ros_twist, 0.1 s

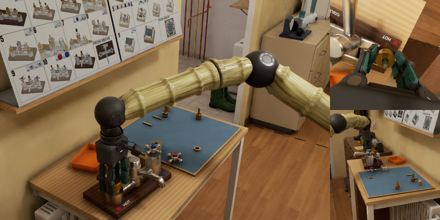R 903 -10 90, 0 0 -100, 29 96 0, 50. Base. Camera 577 797 781, 19 -87 -46, -97 -23 3

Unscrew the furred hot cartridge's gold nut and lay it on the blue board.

twist: {linear: {x: 0.003, y: 0.000, z: -0.004}, angular: {x: 0.01, y: 0.00, z: -2.02}}
gripper: {position: 0.050}
cmd_vel: {linear: {x: 0.000, y: 0.000}, angular: {z: 0.00}}
